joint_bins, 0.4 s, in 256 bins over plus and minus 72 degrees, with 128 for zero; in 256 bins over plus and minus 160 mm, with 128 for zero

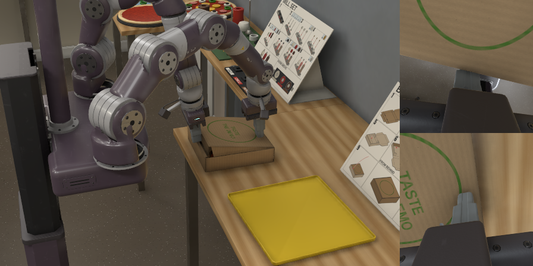R joints -26 46 22 69 9 34 -70, 520 57 1008, 11 15 -98, 99 -3 11, 0. L joints -29 13 41 114 -55 14 81, 330 89 1005, 14 15 -98, -2 -99 -15, 0. Torso joints 840. Base. Camera -118 -1418 1896, 25 84 -49, 96 -30 -1

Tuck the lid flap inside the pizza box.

128 129 128 128 128 128 128 0 127 128 126 132 131 128 126 1 128 128 128 128
